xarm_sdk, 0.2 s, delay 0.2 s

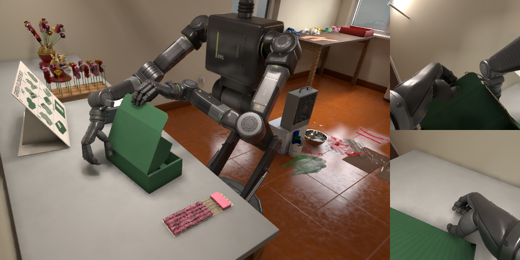R 634 -78 819, -18 49 -85, 98 10 -15, 39, tips 15 21 124, 21 74 126, 4 74 125, -13 75 121, -28 77 109. L 492 -66 1013, 86 -11 -50, -50 8 -86, 0, tips 16 -42 123, 21 -55 125, 3 -52 125, -13 -50 122, -28 -53 110. Base. Camera 983 744 1439, -61 -62 -50, -73 68 6
right.set_servo_cartesian([634.4, -77.8, 819.4, -169.8, -30.1, 90.5])
right.set_gripper_position(342)
right.move_thumb(15.0, 20.6, 124.1)
right.move_index(21.0, 74.2, 125.6)
right.move_middle(4.2, 74.3, 125.4)
right.move_ring(-12.6, 75.1, 121.3)
right.move_little(-27.8, 76.6, 108.8)
left.set_servo_cartesian([491.9, -65.6, 1013.1, -120.2, 0.6, -97.7])
left.set_gripper_position(0)
left.move_thumb(16.0, -42.3, 122.9)
left.move_index(21.1, -54.6, 125.2)
left.move_middle(3.2, -52.2, 124.7)
left.move_ring(-13.2, -50.4, 122.0)
left.move_little(-27.5, -52.7, 109.7)
base.move(0.0, 0.0, 0.0)

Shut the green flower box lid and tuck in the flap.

right.set_servo_cartesian([633.7, -78.0, 819.5, -169.7, -30.1, 90.5])
right.set_gripper_position(371)
right.move_thumb(14.9, 16.9, 125.0)
right.move_index(21.0, 74.3, 125.6)
right.move_little(-27.8, 76.8, 108.8)
left.set_servo_cartesian([475.6, -64.3, 982.6, -103.2, 0.4, -94.4])
left.move_thumb(21.7, -80.5, 98.9)
left.move_index(19.1, -31.6, 113.2)
left.move_middle(4.7, -41.1, 118.7)
left.move_ring(-11.4, -43.2, 119.3)
left.move_little(-26.8, -49.9, 108.1)
